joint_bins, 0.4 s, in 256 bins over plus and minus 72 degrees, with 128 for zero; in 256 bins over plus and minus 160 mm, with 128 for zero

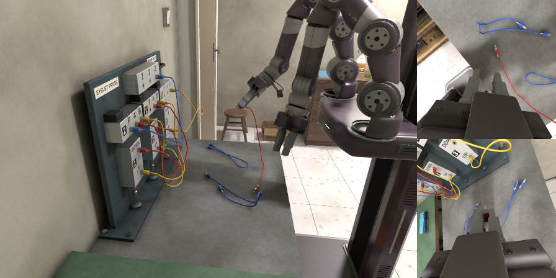R joints 2 13 20 134 -41 -38 54, 450 -115 230, 64 38 -67, -1 -87 -50, 13. L joints -29 13 23 139 88 -19 -18, 306 136 155, 25 24 -94, 67 -74 -1, 29. Torso joints 684. Base. Camera 429 1015 592, 13 -90 -42, -99 -14 0

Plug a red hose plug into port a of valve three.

128 128 128 128 128 128 128 0 108 127 139 125 132 128 148 78 128 128 128 128
